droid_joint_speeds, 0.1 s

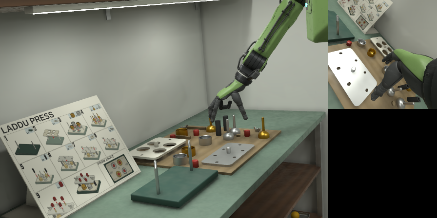R joints -53 87 97 -7 87, 348 -487 123, 0 0 -100, 100 0 0, 96, tips 15 -12 123, 24 105 124, 6 106 125, -10 39 68. Torso joints 899. Base. Camera 297 1142 521, 17 -96 -21, -98 -15 -10

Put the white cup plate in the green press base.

[0.00, 0.02, 0.01, -0.02, 0.02, 0.00, 0.000, 0.000, 0.000, 0.000, 0.000, 0.000, 0.000, 0.000, 0.000, 0.000, 0.000, 0.000, 0.000, 0.000, 0.000, 0.17]
